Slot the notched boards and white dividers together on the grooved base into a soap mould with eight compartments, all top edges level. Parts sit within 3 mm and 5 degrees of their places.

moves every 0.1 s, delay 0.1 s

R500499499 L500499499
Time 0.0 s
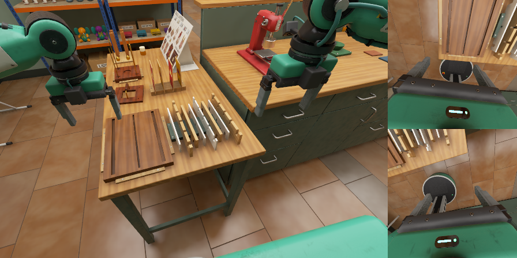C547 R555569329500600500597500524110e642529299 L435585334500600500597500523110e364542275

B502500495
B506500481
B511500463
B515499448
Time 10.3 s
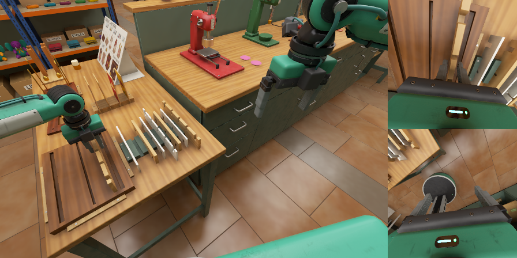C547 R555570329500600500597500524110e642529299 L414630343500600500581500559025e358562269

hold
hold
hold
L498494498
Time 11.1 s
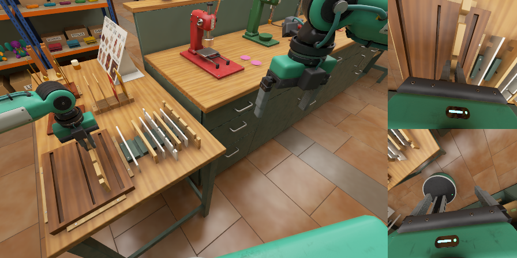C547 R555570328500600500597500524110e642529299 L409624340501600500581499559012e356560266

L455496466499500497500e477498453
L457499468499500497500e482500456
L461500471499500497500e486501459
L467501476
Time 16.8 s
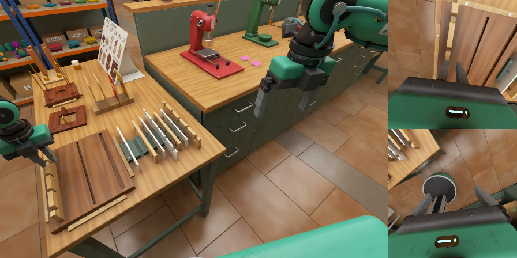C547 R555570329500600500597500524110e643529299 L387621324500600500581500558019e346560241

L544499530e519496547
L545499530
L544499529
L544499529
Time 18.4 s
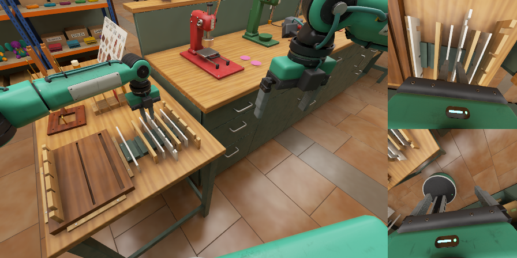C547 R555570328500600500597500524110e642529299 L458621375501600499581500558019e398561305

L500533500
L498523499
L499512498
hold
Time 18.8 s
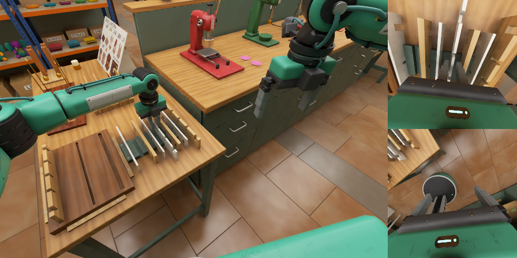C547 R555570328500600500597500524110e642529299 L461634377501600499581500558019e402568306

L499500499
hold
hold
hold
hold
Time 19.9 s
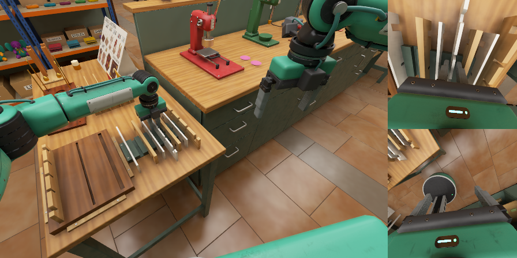C547 R555570328500600500597500524110e642529299 L461635377501600500581499558019e401569306

hold
hold
hold
L499492499
L499482499e501490501
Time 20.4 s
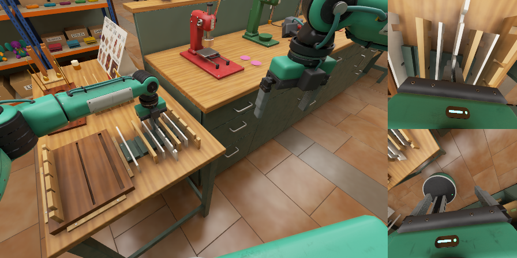C547 R555570328500600500597500524110e642529299 L461635377501600500581500558006e401569306

L499468498e498482500
L497456496e498477501
L487459489
L472470480500500499500
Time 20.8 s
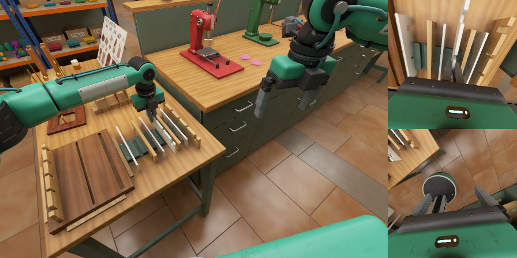C547 R555570328500600500597500524110e642530299 L460621376501600500581500558006e400562305

L460488471500500498500
L456495469499500498500e456499472
L456499468499500498500e458501470
L456499468e460502468
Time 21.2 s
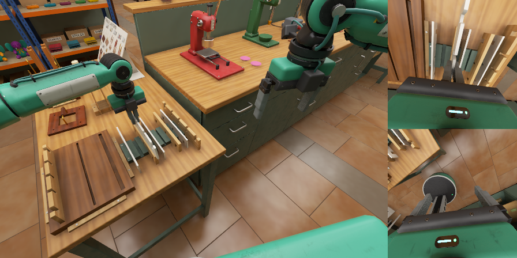C547 R555571328500600500597500524110e642530299 L444617365503600500581498558006e384559296

L456500468499500499500e462503466
L456499468499500498500e465500464
L457499469
L456499468
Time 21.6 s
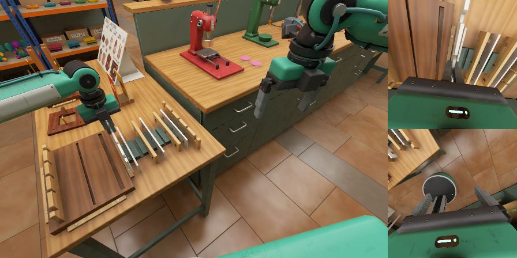C547 R555570328500600500597500524110e642530299 L424616350505600500581496558006e364559277

L457499469500500499500
L457500469499500498500
L461505471499500498500
L467513475e483504467
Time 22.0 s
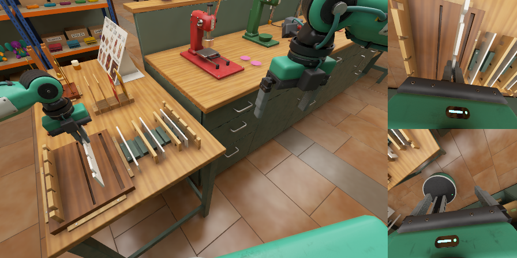C547 R555570329500600500597500524110e642529299 L408617338507600500581494558006e355560263

L478519484e490503479
L490520493
L498517498
L501510500
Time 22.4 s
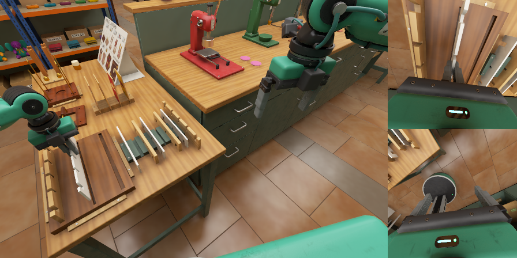C547 R555570329500600500597500524110e642529299 L401625333508600499581494558006e350563253

L501504500
L500502499
hold
hold
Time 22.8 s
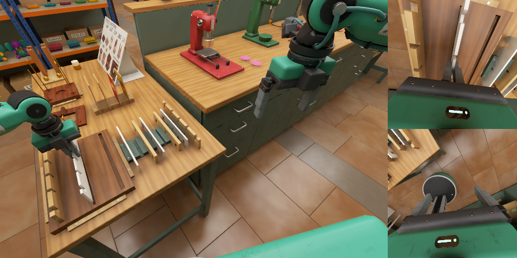C547 R555570329500600500597500524110e642529299 L401627333507600499581494558006e350563253

hold
hold
hold
L501499499
hold
L501499499
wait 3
L501501499500500499500
L501502499
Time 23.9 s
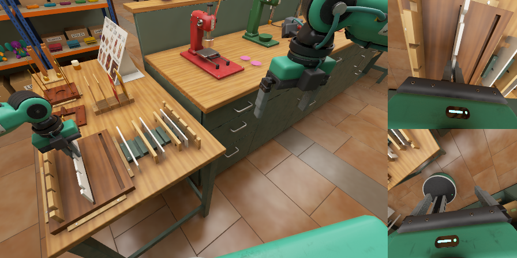C547 R555570329500600500597500524110e642529299 L401628333508600499581494558006e350563254

L500504499
L499504499
L499503499
L498501498
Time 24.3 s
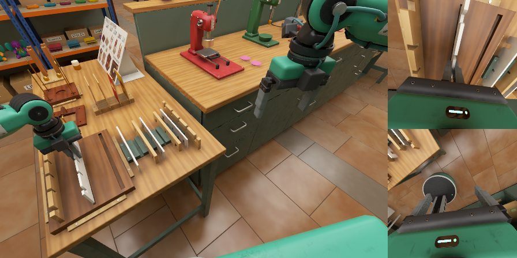C547 R555570329500600500597500524110e642529299 L401629333508600500581494558006e350564253

L497500498499500500500
L497500498498500501500
L499500501
L500501502499499502500
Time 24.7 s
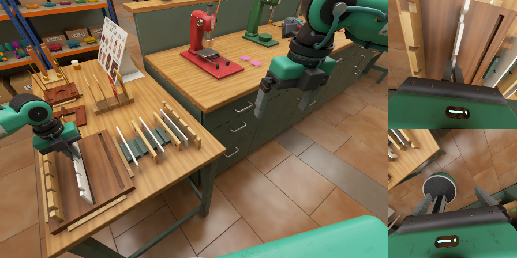C547 R555570329500600500597500524110e642529299 L400630333508600499582495558006e350564253

L501502502499499503500
L501503501499500503500
L501503500500500503500
L501502500501500502500
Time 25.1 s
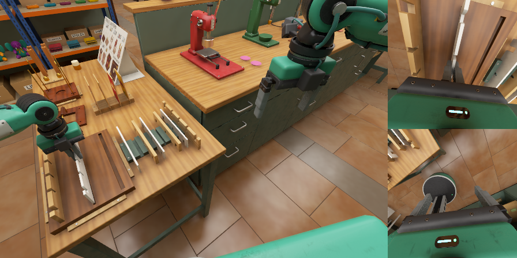C547 R555570329500600500597500524110e642529299 L400631334503600497581499558006e351565256

L501502499501500502500
L501503499502500501500
L501503498502500501500
L501502498
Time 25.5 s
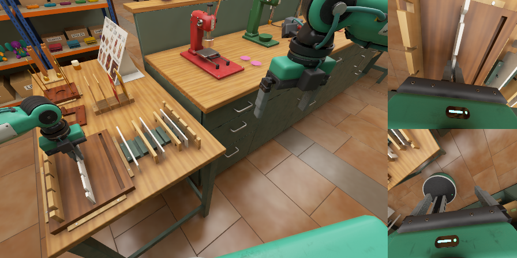C547 R555570329500600500597500524110e642529299 L401633334501600499581500558006e351565256

hold
hold
L500499499
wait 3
L500499499500500500519
L500500499
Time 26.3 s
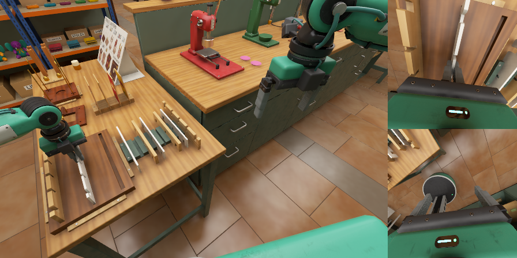C547 R555570329500600500597500524110e642529299 L401633334501600500581500558006e351565256

hold
hold
hold
L501498499
L501493499
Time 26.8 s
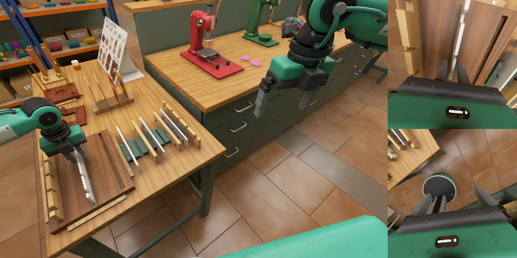C547 R555570329500600500597500524110e642529299 L401633334501600500581500558025e351565256

L500482499
L503472502
L513466508
L526470516
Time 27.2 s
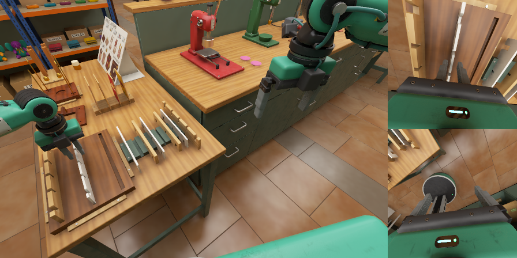C547 R555570329500600500597500524110e643529299 L402625334501600500581500558025e351563256

L536482524e520492538
L543494529e527496544
L545499531e531499545
L546500530e533501543
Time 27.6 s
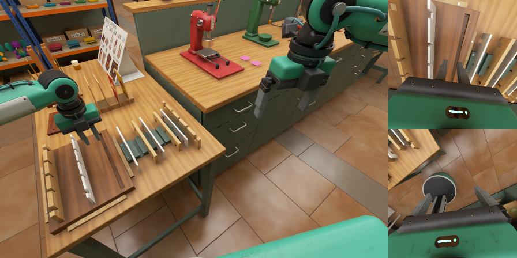C547 R555570329500600500597500524110e642529299 L419619347500600499581500558025e362560274

L545499529e535501540
L545499530e538501540
L545499530
L545499530
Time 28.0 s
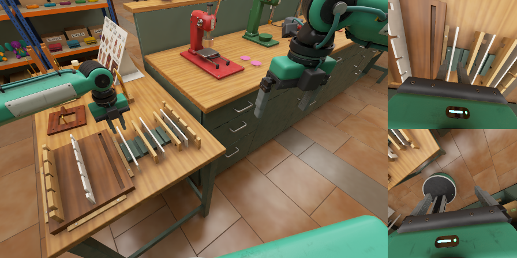C547 R555570328500600500597500524110e642529299 L436619359500600499581500558025e373560287

L545499530
L544499530
L544499530e548498527
L545499530
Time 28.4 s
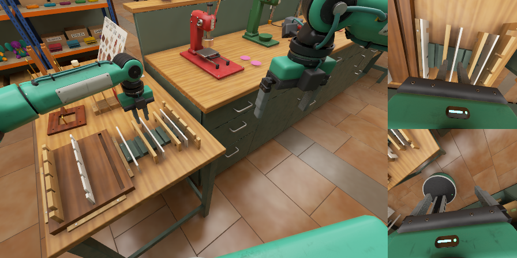C547 R555570328500600500597500524110e642529299 L454619372501600499581500558025e391561301

L544498530
L543500530
L542504530
L538512526
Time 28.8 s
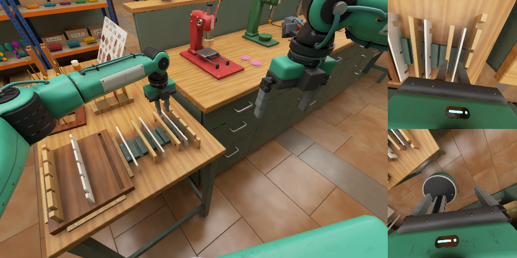C547 R555570328500600500597500524110e642529299 L473619385501600499581500558025e413561311

L523526515
L508535506e520517501
L499533501
L498522499
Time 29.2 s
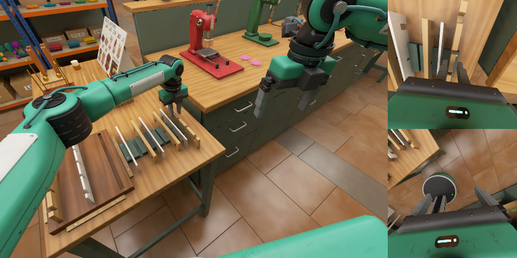C547 R555570328500600500597500524110e642529299 L481630392501600499581500558025e430566314

L499511498
L499503499
L499500499
hold
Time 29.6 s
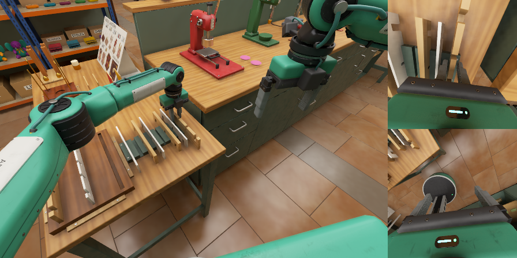C547 R555570328500600500597500524110e642529299 L481635392501600499581500558025e431569314

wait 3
L499499498
hold
L498499498
hold
hold
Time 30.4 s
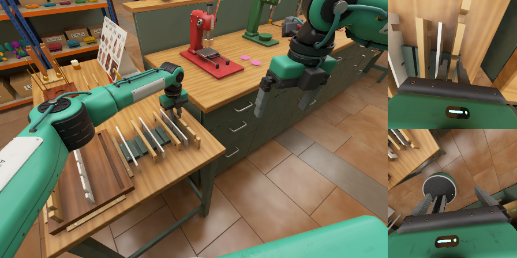C547 R555570328500600500597500524110e642529299 L481635392501600499581500558025e431569314

hold
L500499498501500500475
hold
hold
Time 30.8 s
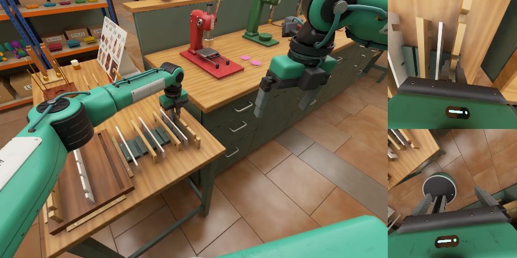C547 R555570328500600500597500524110e642529299 L481635391501600500581500558012e430569314

hold
L499495499
L499485499
L499472498
L497459496
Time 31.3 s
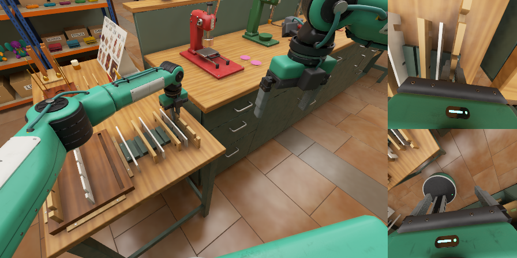C547 R555570328500600500597500524110e642529299 L481633392500600500581499558012e430568314

L491454492
L476466483499500499500e466481494
L462482473
L454493469499500498500
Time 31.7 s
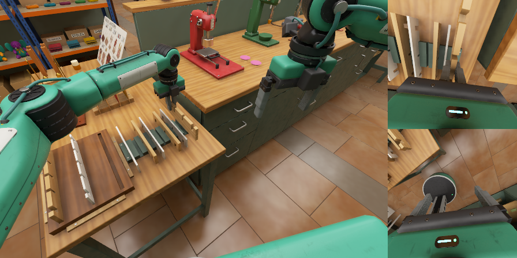C547 R555570328500600500597500524110e641529299 L477618388501600500581499558012e421560313

L454498467
L455500467499500498500
L456500467499500498500e450501475
L455500467499500498500e452500472
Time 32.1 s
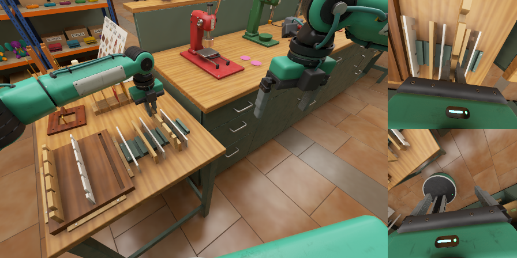C547 R555570328500600500597500524110e642529299 L459616375503600500581498558012e397560304

L454499467e455501470
L454500467499500498500e457502468
L454500467
L454500467500500498500
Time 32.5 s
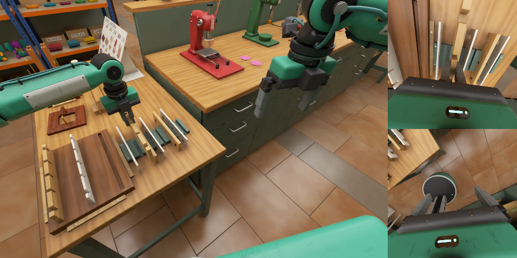C547 R555570328500600500597500524110e642529299 L440616361505600500581496558012e377560291

L457502469
L462509472499500499500
L471516479499500499500
L484521488e490509486
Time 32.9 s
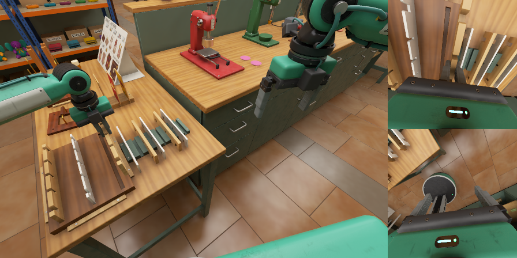C547 R555570328500600500597500524110e643529299 L423617349507600500581494558012e363562275

L495519496e499506498
L500513499
L501507499
L500503499
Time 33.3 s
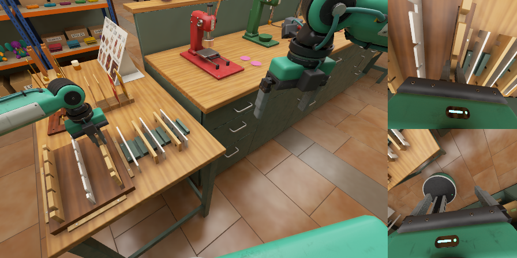C547 R555571329500600500597500524110e642530299 L419626346508600499581494558012e360565271

hold
hold
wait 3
L501499499
hold
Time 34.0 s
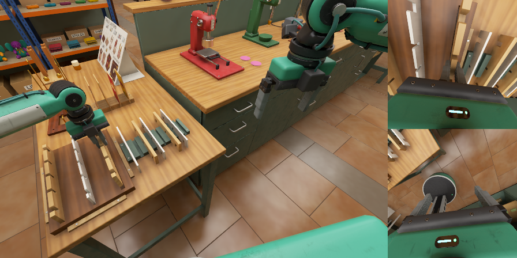C547 R555571329500600500597500524110e642530299 L419627346508600500581494558012e360566271

L501499500
hold
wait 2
L500500498
L500502497
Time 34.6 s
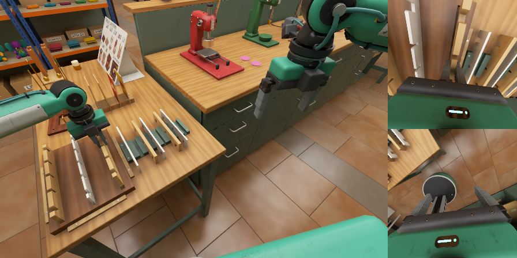C547 R555571329500600500597500524110e642530299 L419627346508600500581494558012e360566271

L500504498
L500504499
L500503499
L499501498
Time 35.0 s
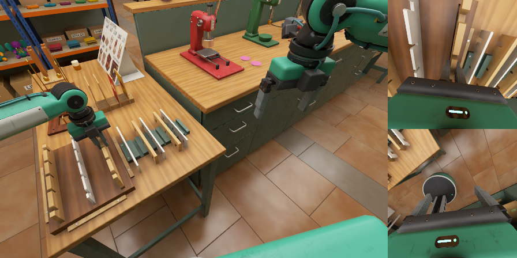C547 R555571329500600500597500524110e642530299 L419629346508600500581494558012e360567271

L497500497
L497500498499500500500
L498501500498500501500
L499501502498499502500
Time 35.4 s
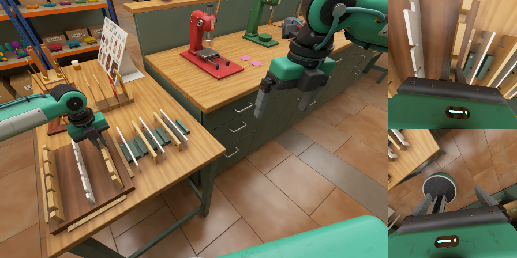C547 R555571329500600500597500524110e642530299 L418630346508600499581494558012e360567271

L500502502498499502500
L500502501499500502500
L501502500500500503500
L501502499
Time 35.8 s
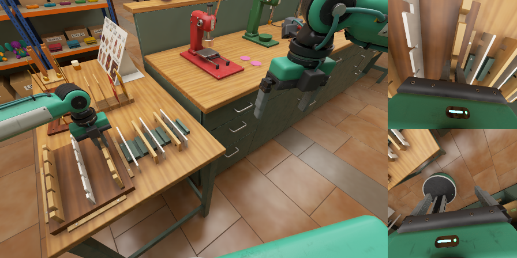C547 R555571329500600500597500524110e642530299 L418631346505600497581498558012e361567273

L501502499501500502500
L501503498502500502500
L501502498
L500502498
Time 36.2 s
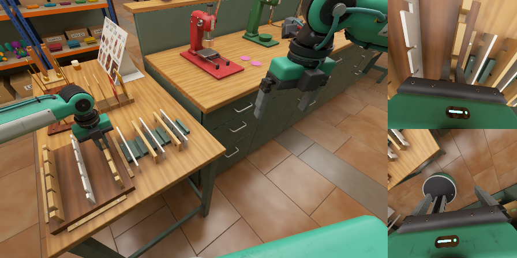C547 R555571328500600500597500524110e642530299 L419633346501600498581500558012e362567274

L500501498
L500500498500500500500
hold
L500500499
